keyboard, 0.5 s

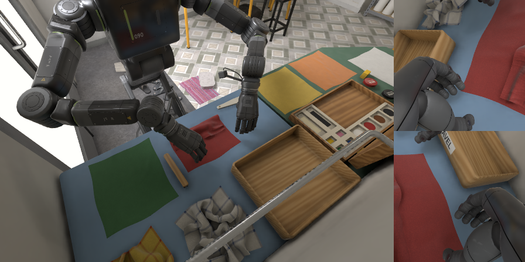R -32 597 334, 1 100 0, 95 -1 -32, 49, tips 15 15 125, 21 79 126, 4 79 125, -12 79 122, -27 81 109. L 154 605 454, 0 100 3, 14 -2 99, 40, tips 15 -19 124, 21 -74 125, 4 -74 125, -12 -74 122, -28 -77 109. Base. Camera 663, -2 82 57, 100 2 0

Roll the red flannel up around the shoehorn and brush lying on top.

R> d3 f12 s24 q4 L> a6 f5 s17 k1 e4 x1
